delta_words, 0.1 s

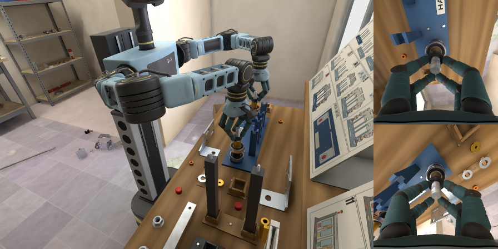R 130 419 563, 0 100 0, -91 0 -41, 23, tips 18 -19 131, 19 20 131, -19 12 129, -19 -11 128. L 283 418 829, 0 100 0, -81 0 59, 22, tips 18 19 131, 19 -19 131, -19 -8 127, -19 7 127. Base. Camera 543, -5 55 83, 100 10 0

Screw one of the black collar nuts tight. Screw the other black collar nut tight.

R right 8 away 2 cw 24 close 15t500507498i500488496m500498499r500502499 L right 6 near 5 cw 24 close 15t500491497i500514495m500500500r500500500
